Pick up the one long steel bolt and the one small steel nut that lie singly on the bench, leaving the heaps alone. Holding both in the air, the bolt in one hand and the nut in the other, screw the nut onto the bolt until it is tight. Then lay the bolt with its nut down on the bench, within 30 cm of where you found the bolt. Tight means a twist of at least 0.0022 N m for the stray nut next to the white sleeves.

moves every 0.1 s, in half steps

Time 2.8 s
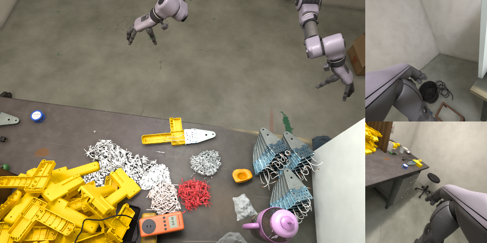C564 R457737468491599490401490496096t515488623i526605624m505606625r484606622l460602603e501697554 L666737403494598484412502547096t515512623i526395624m505394625r484394622l460398603e645705504

hold
Lm500502500
Lm500519499r501511501l500502501
Lm500544485r504542494l505524507
Lm500556462r505563467l511553495
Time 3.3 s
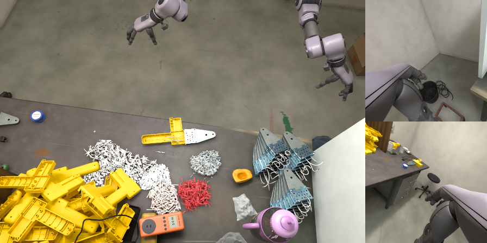C564 R457738468491599490401490496096t515488623i526605624m505606625r484606622l460602603e501697554 L666737403494598484412502547086t515512623i526395624m505426618r486421621l463411608e645705504

Li500501500m500543456r504552447l512561467
Lm500519467r501524456l508540453
Lr500505478l502512464
Li500499500m500501493r500501493l499499484
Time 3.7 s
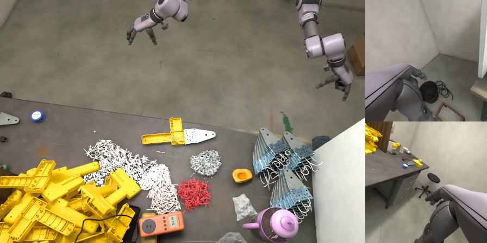C564 R457737467491599490401490496096t515488623i526605624m505606625r484606622l460602603e501697554 L666737403494598484411502547071t515512623i526396625m505456578r489460571l473463564e645705504

Lm500500496r500500495l500499494
Rm500498500
Rm500481499r501490501l500498501
Rm500456485r504458494l505476507 Lr500500499l500500499
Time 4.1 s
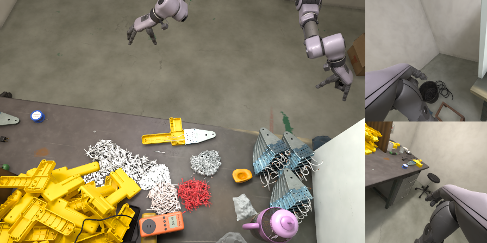C564 R457737467491599490401490496096t515488623i526605624m505595625r484600622l461601604e501697554 L666737403494598484412502547072t515512623i526395625m505456575r489460567l473462560e645705504

Rm500444462r505436467l511447495
Ri500499500m500457456r504447447l512439467
Rm500481467r501476456l508460453
Rm500495486r500496477l502488464
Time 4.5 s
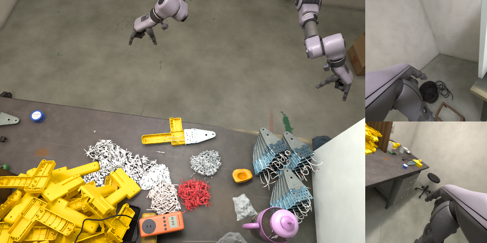C564 R457737468491599490401490496071t515488623i526604625m505544582r489540575l473537577e501697554 L666737403494598484412502547072t515512623i526395625m505456575r489460566l473462560e645705504

Ri500501500m500499493r500499493l499501484
Ri500499500m500500496r500500495l500501494 Li500501500
R506498494500496500500t500503501i499492501 L497498497500502500500t500497501i500504501
R514498486499488502500t500507501i499488501 L492498493499506497500t500493501i499507501
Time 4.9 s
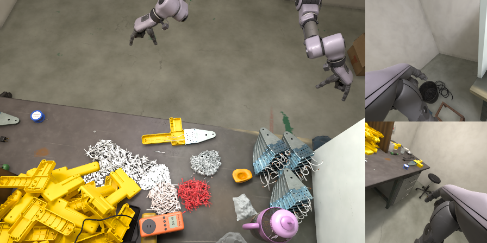C564 R457737467491599489401490494068t515489623i525599625m505544575r489540567l473538560e501697554 L665737403494598484412502548069t515511623i526397625m505456575r489460566l473462560e645705503

R522496474501480504500t500510501i499488500m500500499l500500499 L489496490497508497500t500490501i499509501
R530494468500474506500t500511501i499489496 L483494488497512497500t500489500i499510500
R537494462499470508500t500510498i499489491 L481492483498514495500t500490498i499510497
R538494458499468508500t500511493i499490487 L479492482496514494500t500489493i499510492
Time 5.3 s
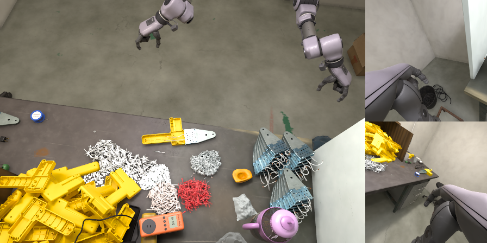C564 R463736460488599488404486477049t515501624i524585622m505544574r489540567l473538560e509700552 L662736400495598483416506554051t515499624i525409625m505456575r489460566l473462560e642705503

R540494455500466506500t500511489i499490488 L479492482496516494500t500489489i499510489
R539494457498466506500t500511486i499491493 L479492482496516494500t500489486i499510487
R541494457497466508500t500510490i499490497 L479492482496516494500t500490490i499510491
R541492457499466508500t500510494i499490499 L479494482496516494500t500490494i499510495
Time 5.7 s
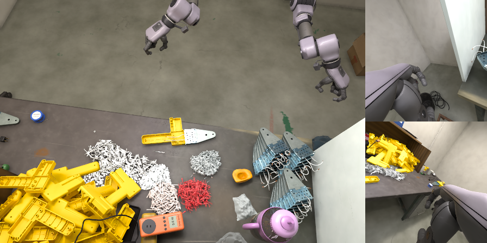C564 R473735449486598484415480451026t515517610i523571610m505544574r489540567l473538560e518703549 L657734395498598480425512565028t515483609i523425610m505456575r489460566l473462560e638705502

R541494455500466506500t500510498i499490500 L479494482496516494500t500489499i499510499
R540494455498466506500t500510499i499495500 L477492481497514497500t500489500i499510500
R541494457497466508500t500507500i500499500 L477492481497516497500t500490500i499511500
R541492457499466508500t501502499i500496498m500500499r500500498l500500499 L479492482496516494500i499505500
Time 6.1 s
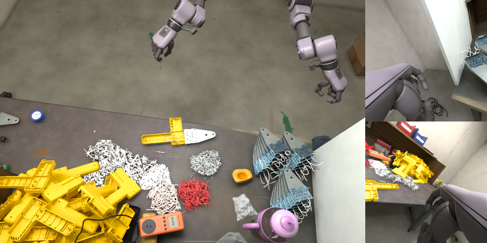C564 R482733440485597480432475431012t515527608i522565610m505544574r489540567l473538560e526704545 L652733391499597478433516573009t515471609i522437610m505456575r489460566l473462560e635704501

R541492457500466506500t500495500i500498500m500499500r500500499l500499500 L481492483496516494500t500496500i500504500
R539492457498466506500t500498500m500500501l500499500 L477492481496516494500t500505500i500502499
R539494457497466508500t500503501m500500501r500500501l500500501 L477492481496516494500t500503498i499507497m500500498r500500499l500500499
R539494457499466508500t500504500 L479492482496516494500t500502500i500501500m500500499r500500499l500501500
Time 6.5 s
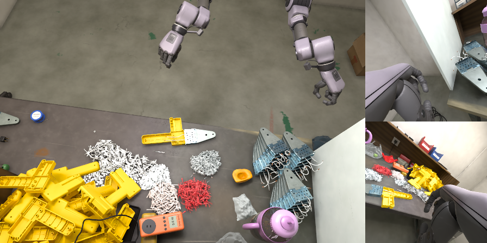C564 R491732430485596475453471416011t516527609i522562610m505544575r489540566l473537560e532705539 L647731387501597475443521580007t515472608i522442608m505456574r489460566l473462559e633704499

R539492457500466506500t500505500 L481492483496514494500t500496500r500500501l500501500
R540492455500464506500t500504498i499495498m500500499r500500499l500500499 L479492482495514496500t500496501m500500501r500500501l500500501
R539492457500464506500t501509496i499490495m500500497r500500497l500500497 L477492481497516497500t501495498i500503498m500500499r500500499l500499499
R541492457500466506500t500501500i500501500m500500499r500499500l500500499 L479492482498516495500t500498500i500499500m500500501r500500499l500499500
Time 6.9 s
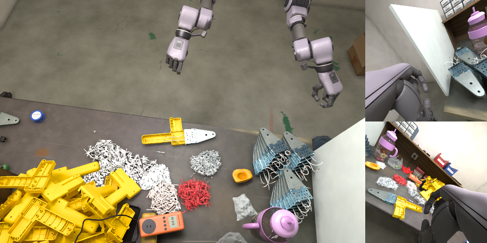C564 R499730420487595472478469407001t516533606i522556607m505544573r489540564l473537558e535705532 L643729383502596472454526585003t516467608i522442609m505456574r489460566l473462559e631703498

R541492457499466508500i500504502m500500501r500500501l500500501 L479492482496516494500
R539494457499466508500 L479494482496516494500r500500501
R539494457500466506500m500500501l500500501 L479494482496516494500
R539492457500466506500 L479492482496516494500
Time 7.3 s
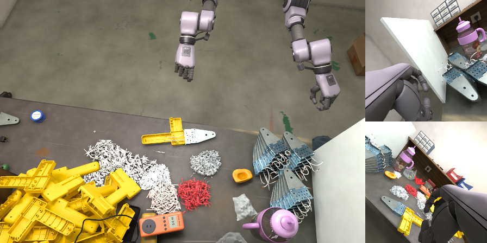C564 R508728410489594468504469405007t516531608i522562610m505544574r489540566l473537560e536705524 L638727379503595469466530589004t516467609i522440610m505456575r489460566l473462559e629703496

R539492457500466506500 L477492481495516496500
R539494457500464506500 L477492481495516496500
R537492456500466506500 L479492482498516495500
R537492456497466508500 L479492482498516495500
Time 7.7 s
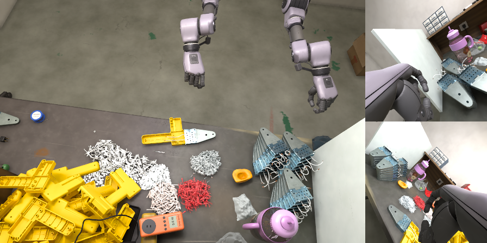C564 R517727400492594465530469410007t516531608i522562610m505544574r489540566l473537560e536704514 L633726375502594466478534592004t516467609i522440610m505456575r489460566l473462559e627702493

R539492457498466506500 L480492480496516494500
R539494457500466506500 L481492483496516494500
R536492460500468506500 L481492483497514497500
R531492466500474506500 L484494486497510497500
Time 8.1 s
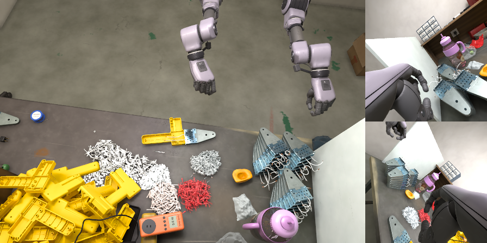C564 R525725391496593463553471420007t516531608i522562610m505544574r489540566l473537560e535701504 L629724370502593463489537592004t516467609i522440610m505456575r489460566l473462559e626701491

R521496476501480504500 L489496490497508497500
R515498482499486502500 L492498493499506497500
R508498490500492500500 L495498496500504500500
R505500498 L498500499500502500500
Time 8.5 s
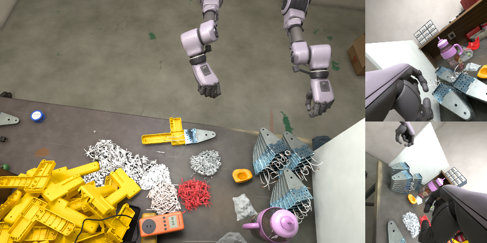C564 R528725388497593463560472425007t516531608i522562610m505544574r489540566l473537560e535699498 L628723369502593462493538592004t516467609i522440610m505456575r489460566l473462559e625701489

R500500500500500500500
hold
hold
B501498500
B503492499
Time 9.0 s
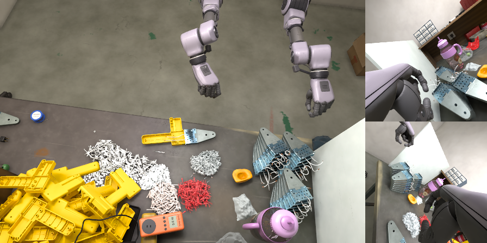C564 R528725388498593463560472425007t516531608i522562610m505544574r489540566l473537560e534699498 L628723369502593462494538592004t516467609i522440610m505456575r489460566l473462559e625701489

B505483498
B507474497
B510467497
B513460496
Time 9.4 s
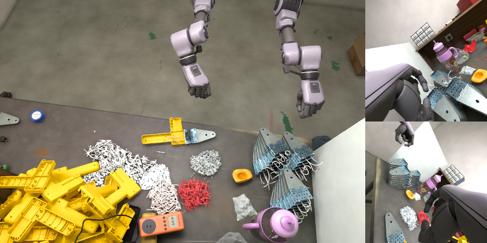C564 R516725387497593463560472425007t516531608i522562610m505544574r489540566l473537560e524699497 L616723367502593462494538592004t516467609i522440610m505456575r489460566l473462559e614701487

B515453495
B515448494
B517442494
B519438493
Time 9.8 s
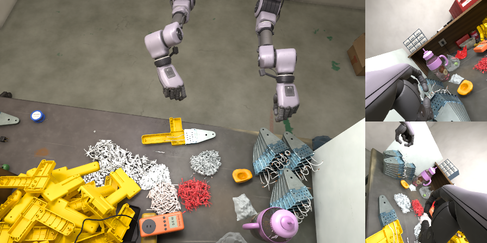C564 R495725385497593463559472424007t516531608i522562610m505544574r489540566l473537560e500699494 L594723364501593462496538592004t516467609i522440610m505456575r489460566l473462559e590701483

B520436493
B520434493
B520434493
B520434493
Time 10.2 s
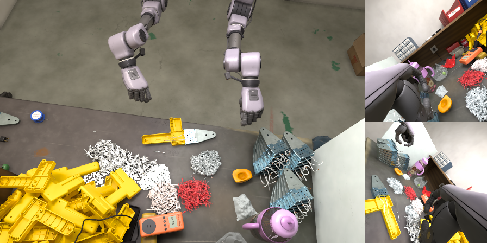C564 R458725382496593463557472423007t516531608i522562610m505544574r489540566l473537560e469699491 L556723358500593462498538593004t516467609i522440610m505456575r489460566l473462559e559701478

B519436493
B518439493
B518441494
B517445495
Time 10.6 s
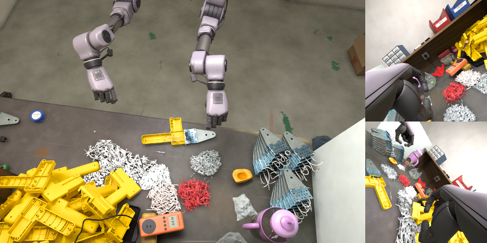C564 R427725380495593463555472421007t516531608i522562610m505544574r489540566l473537560e441699490 L525723355500593462500538593004t516467609i522440610m505456575r489460566l473462559e530701475

B516450495
B513457495
B511464496
B509471497
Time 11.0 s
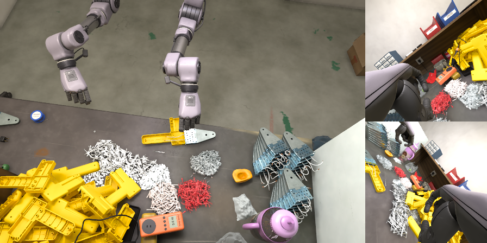C564 R404725379495593464554472421007t516531608i522562610m505544574r489540566l473537560e420699488 L502723352499593462501538593004t516467609i522440610m505456575r489460566l473462559e509701472

B506479498
B504488498
L504500501
hold
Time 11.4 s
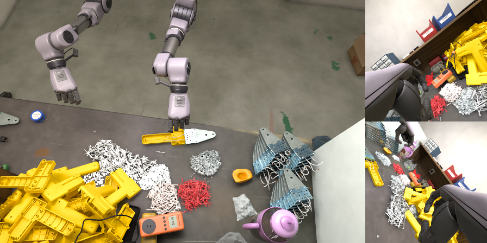C564 R397725379494593464554472420007t516531608i522562610m505544574r489540566l473537560e413699488 L495723351499593462501538593004t516467609i522440610m505456575r489460566l473462559e503701471

hold
hold
hold
hold
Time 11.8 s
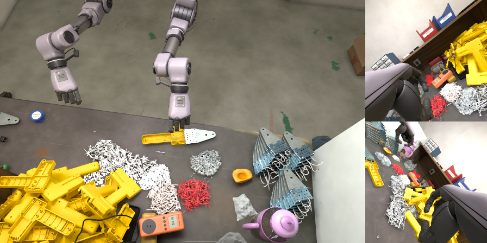C564 R397725379494593464554472420007t516531608i522562610m505544574r489540566l473537560e413699488 L495723351499593462502538593004t516467609i522440610m505456575r489460566l473462559e503701471

hold
R500504500 L500504500
R500514500e500514500 L500514500e500514500
R500528500e500530500 L500528500e500530500
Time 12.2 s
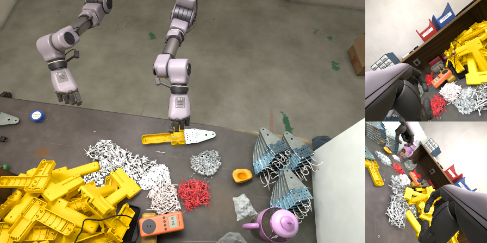C564 R397727379494593464554472420007t516531608i522562610m505544574r489540566l473537560e413700488 L495726351499593462502538593004t516467609i522440610m505456575r489460566l473462559e503702471

R499542502e500540500 L500540500e500540500
R500550500e499542502 L500550500e502542501
R500548500e499542502 L500548500e501542503
R500544500e500542500 L500546500e501542503
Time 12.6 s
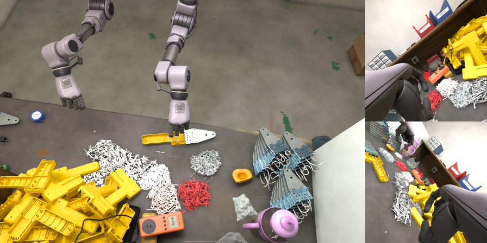C564 R397737379494593464554472420007t516531608i522562610m505544574r489540566l473537560e413709488 L495736351499593462502538593004t516467609i522440610m505456575r489460566l473462559e503710472

R500544500e500542500 L500544500e500542500
R500540500e500540500 L500540500e500540500
R500540500e500540500 L500538500e500540500
R500538500e500540500 L500538500e500540500
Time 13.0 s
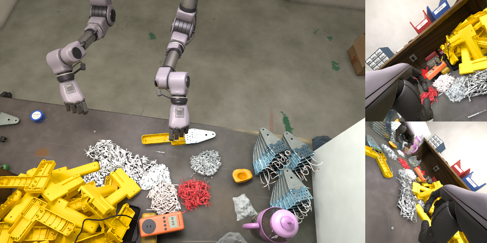C564 R397746379494593464554472420007t516531608i522562610m505544574r489540566l473537560e413718488 L495745351499593462502538593004t516467609i522440610m505456575r489460566l473462559e503720472

R500538500e500540500 L500538500e500540500
R500538500e500540500 L500540500e500542500
R500540500e500540500 L500540500e500542500
R500540500e500540500 L500540500e500542500
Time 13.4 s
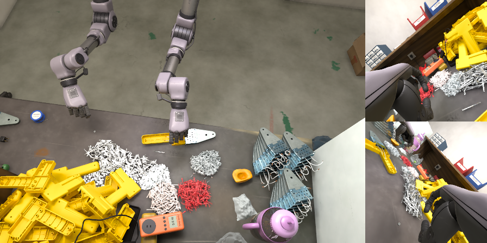C564 R397755379494593464554472420007t516531608i522562610m505544574r489540566l473537560e413727488 L495754351499593462502538593004t516467609i522440610m505456575r489460566l473462559e503728472

R500532500e501540498 L500532500e498540499
R500518500e501530496 L500518500e498530499
hold
hold
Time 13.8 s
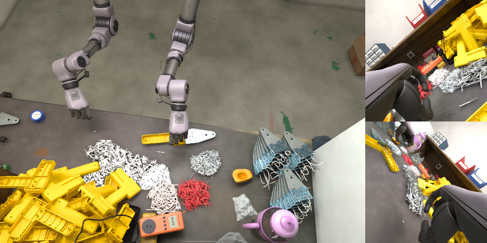C564 R397758379494593464554472420007t516531608i522562610m505544574r489540566l473537560e413733488 L495757351499593462501538593004t516467609i522440610m505456575r489460566l473462559e503735471

hold
hold
hold
R502508494505502498500 L493508495506502500500
R505516491511506498500 L486518493511506498500
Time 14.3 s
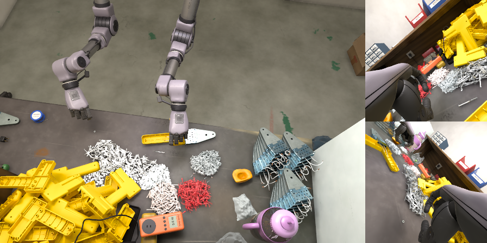C564 R397759379495594465553473420007t516531608i522562610m505544574r489540566l473537560e413733487 L494758351499593464502536593004t516467609i522440610m505456575r489460566l473462559e503734471

R508522484516510497500 L479524486516508497500
R509528482521512495500 L478532486522508497500
R507532479524512494500 L474536484524510498500
R508536477524514494500 L470538483527512497500
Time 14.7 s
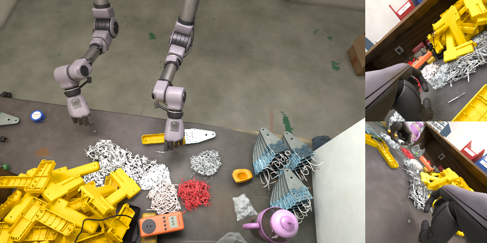C564 R399764376496597477546482413007t516531608i522562610m505544574r489540566l473537560e415730480 L490764349499597476508524597004t516467609i522440610m505456575r489460566l473462559e501731463

R511542476525514494500 L468542482527512497500
R510544478525514494500 L470544483527510497500
R506542483518510496500 L477544487520508499500
R506542489511508498500 L486542493513506498500
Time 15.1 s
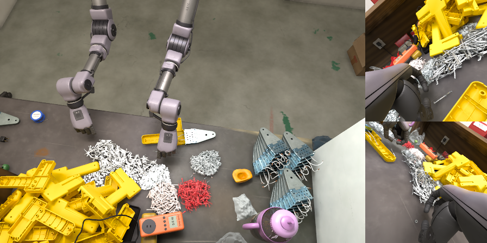C564 R401774371499600497536498407007t516531608i522562610m505544574r489540566l473537560e414724471 L483774346500600497517503599004t516467609i522440610m505456575r489460566l473462559e498725451

R503536497507504498500 L494538500
R502524501 L498526499502502501500
R497512501 L500512500
L500502500500500500500
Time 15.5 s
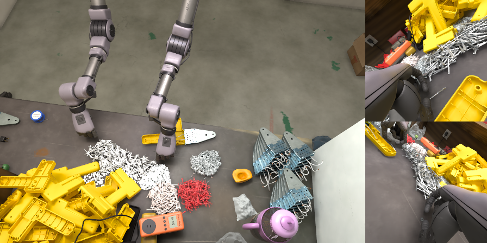C564 R402780371500600501535500406007t516531608i522562610m505544574r489540566l473537560e414723469 L482780346500600500519500598004t516467609i522440610m505456575r489460566l473462559e498723449

hold
R500500500 L500500500
hold
R501504498 L501504498
R501508498 L501508498
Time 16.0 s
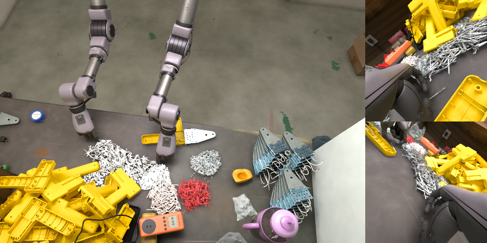C564 R402781371500600500535500406007t516531608i522562610m505544574r489540566l473537560e414723469 L482781346500600500519500598004t516467609i522440610m505456575r489460566l473462559e498723449

R500508500 L500508500
R500508500498502499500 L500508500
R500508500 L500508500
R500506500 L500506500
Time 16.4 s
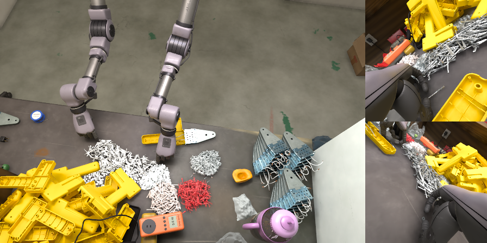C564 R402782371500600500534500406007t516531608i522562610m505544574r489540566l473537560e413723469 L482782346500600500519500598004t516467609i522440610m505456575r489460566l473462559e498723448

R500504500 L500504500
R500504500 L500504500
R500504500 L500504500
R500504500 L500504500
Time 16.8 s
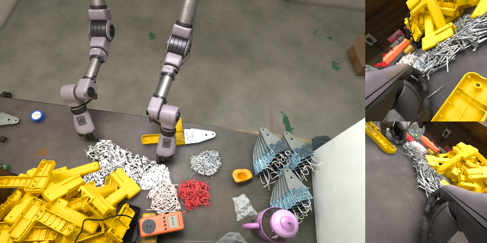C564 R402783371500600500534499406007t516531608i522562610m505544574r489540566l473537560e413723469 L482783346500600500519500598004t516467609i522440610m505456575r489460566l473462559e498723448

R500504500 L500504500
R500504500
R500500500 L500500500
Ri500501500
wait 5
R500502500
L502502501
R500504500
Rt500503500i500497500 Lt500496500i500503500
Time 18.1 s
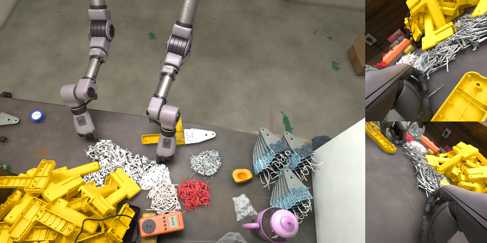C564 R402784371500600499534499406007t516531608i522562609m505544574r489540566l473537560e413723469 L482783346500600500519500598004t516467608i522440610m505456575r489460566l473462559e498723448

Rt500505500i500496500 Lt500495500i500505500
R499502502i500496501
R499502502i500496501 L499502502t500497500i500505500
Rt500502500i500496500 Lt500497500i500505500
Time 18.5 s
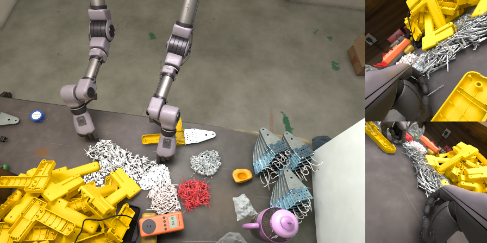C564 R402783371500600499534499406000t516535608i522558609m505544574r489540566l473537560e413723469 L483784346500600500519500598000t516462608i522445609m505456575r489460566l473462559e498723448

Rt500502500i500495500 L499504502i500505500
Rt500503500i500495500 Lt500497500
Ri500496500 Lt500499499i500501499m500500499r500500499
R499504502t500499500i500500499 L499502502t501497498i500503498m500500497r500500497l500500497
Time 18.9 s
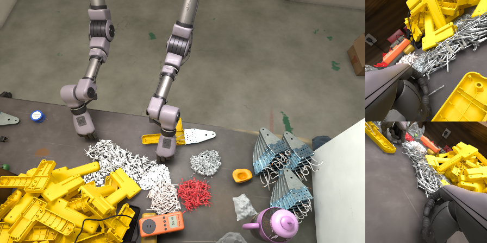C564 R402783370500600499534499406000t516537608i521553610m505544574r489540566l473537560e413723469 L483783345500600500518500598000t515461608i521448610m505456575r489460566l473462559e498723448

Rt500502499i500498498m500500498r500500498l500500499
Rt501503498i500497498m500500497r500500497l500500497 L499502502t501496498i500504498m500500497r500500497
R499502502t500503499m500500497 Lm500500497r500500497l500500498
Rm500500497r500500497 Lm500500497l500500498
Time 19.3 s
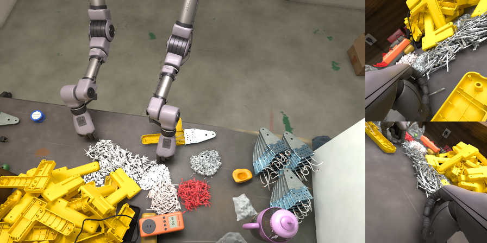C564 R402784370500600499534499406000t516537607i521554609m505544572r489540564l473537557e413723469 L482783346500600500518500598000t516461608i521448609m505456571r489460562l473462556e498723448

Rm500500497r500500497l500500498 Lt500497499m500500497r500500497l500500498
Rm500500497l500500498 Lm500500497r500500497l500500498
Rm500500497r500500497l500500498
Rt501503499m500500497l500500498 Lm500500497r500499498l500499498
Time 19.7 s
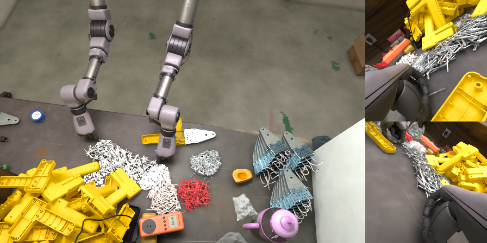C564 R401784370500600499534499406000t515537608i521553609m505544568r489540560l473537555e413723469 L482783346500600500518500598000t516461608i521448609m505456567r489460559l473462554e498723448

hold
Rm500500497r500501498l500501498
Lr500499499l500499499
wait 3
Rt501502499m500501501r500501500l500501500
hold
Rr500501501
hold
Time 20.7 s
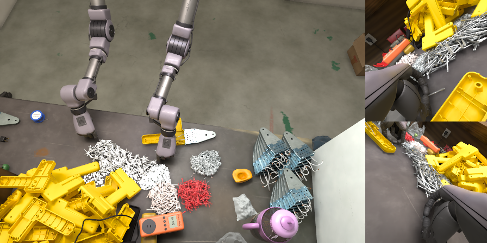C564 R401784370500600499534499406000t515537607i521553609m505545565r488542558l472539553e413723469 L482783346500600500518500598000t516461608i521448609m505456565r488458557l472460552e498723448

hold
R501498503 L501498503
R501492503 L501494503
R499486502 L500488500
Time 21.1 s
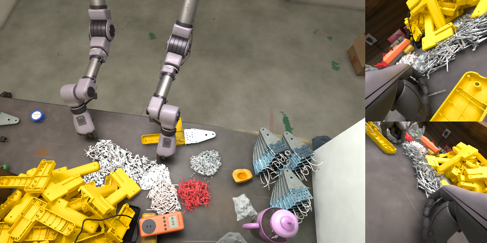C564 R402783371500600500534499406000t516537608i521553609m505545565r488542558l472539553e413723469 L483783346500600500519500598000t515461608i521449609m505456565r488458557l472460552e498723449

R500482500 L499482497
R501476498 L499474497
R500476500 L500474500
R500484500 L500484500
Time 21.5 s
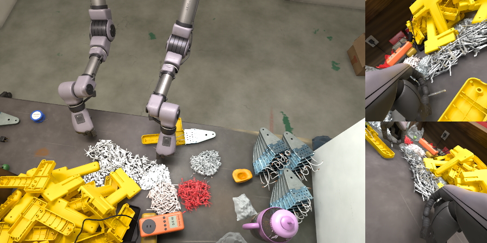C564 R402778371500600499534499406000t516537608i521553609m505545565r488542558l472539553e414723470 L483778346500600500519500598000t515461608i521449609m505456565r488458557l472460552e498723449

hold
L500498500
hold
R500496500 L500498500
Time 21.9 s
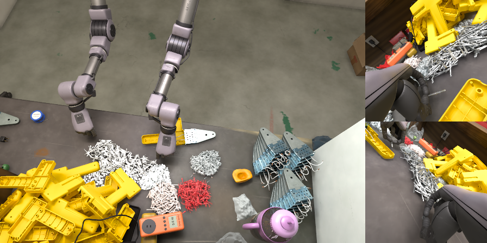C564 R402777371500600500534499406000t516537608i521553609m505545565r488542558l472539553e414723469 L482777346500600500519500598000t515461608i521449609m505456565r488458557l472460552e498723449

R500482500 L500482500
R500464500 L498462499
R501446498498500499500 L489446500501500504500
R499432497493500495500 L477438500503502510500
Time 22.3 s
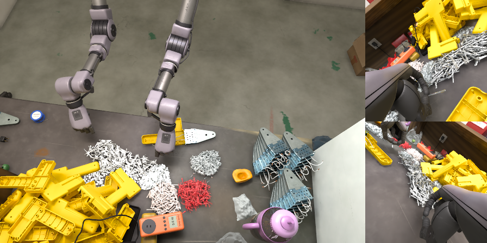C564 R402768371501600498534498406000t516537608i521553609m505545565r488542558l472539553e415723470 L481768346498600500519500598000t515461608i521449609m505456565r488458557l472460552e497723449

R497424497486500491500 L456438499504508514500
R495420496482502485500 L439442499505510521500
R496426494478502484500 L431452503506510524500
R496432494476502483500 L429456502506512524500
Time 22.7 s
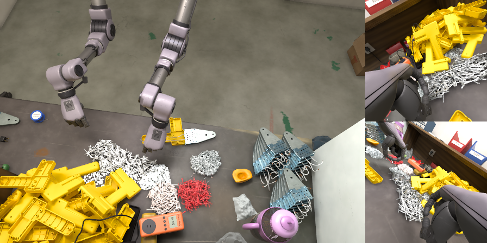C564 R401753369509599486532483407000t516537608i521553609m505545565r488542558l472539553e413725472 L469758346485599504525500597000t515461608i521449609m505456565r488458557l472460552e493720447

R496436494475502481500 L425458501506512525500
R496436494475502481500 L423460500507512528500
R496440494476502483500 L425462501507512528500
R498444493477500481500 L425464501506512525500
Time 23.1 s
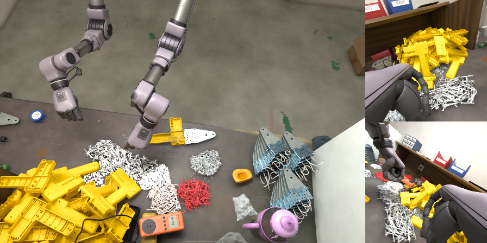C564 R401737367523591466526460412000t516538607i521551608m505545565r488542558l472539553e409727476 L450748347465593512535501594000t515461608i521449609m505456565r488458557l472460552e489715443

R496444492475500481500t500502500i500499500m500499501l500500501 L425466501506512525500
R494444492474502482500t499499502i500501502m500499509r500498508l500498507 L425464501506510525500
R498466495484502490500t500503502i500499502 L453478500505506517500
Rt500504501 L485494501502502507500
